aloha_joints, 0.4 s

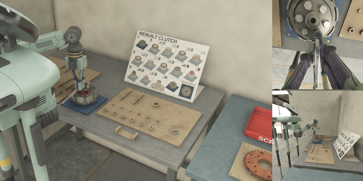R joints -86 104 55 129 52 104 -71, 503 74 124, -3 -8 -100, 31 -95 7, 10. Torso joints 584. Base. Camera -301 -855 856, 68 50 -53, 61 -79 3
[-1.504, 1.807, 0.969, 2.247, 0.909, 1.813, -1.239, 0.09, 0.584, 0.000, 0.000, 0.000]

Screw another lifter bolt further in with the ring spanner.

[-1.500, 1.847, 1.018, 2.198, 0.933, 1.854, -0.258, 0.00, 0.585, 0.000, 0.000, 0.000]
